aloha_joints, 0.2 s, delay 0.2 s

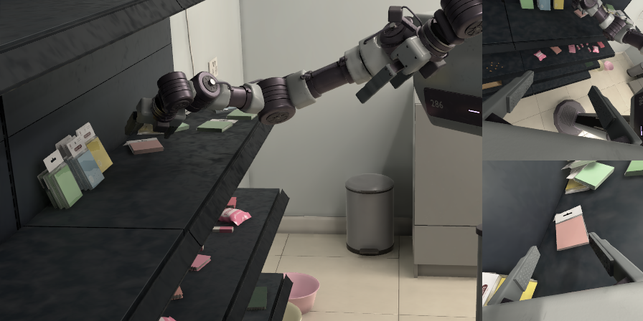R joints 50 47 -27 76 -9 -110 -74, 562 -627 62, -5 -81 -59, -94 23 -24, 92. L joints 99 54 -55 126 -68 27 -71, 430 82 253, 16 -74 -65, -97 -25 5, 104. Torso joints 892. Camera 1451 1157 568, -52 -80 -29, -83 56 -6
[1.734, 0.937, -0.962, 2.198, -1.181, 0.465, -1.246, 1.00, 0.867, 0.822, -0.465, 1.319, -0.158, -1.920, -1.291, 0.88, 0.892]

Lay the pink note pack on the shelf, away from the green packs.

[1.734, 0.938, -0.961, 2.200, -1.181, 0.466, -1.245, 1.00, 0.966, 0.762, -0.412, 1.024, -0.213, -1.898, -1.421, 0.88, 0.892]
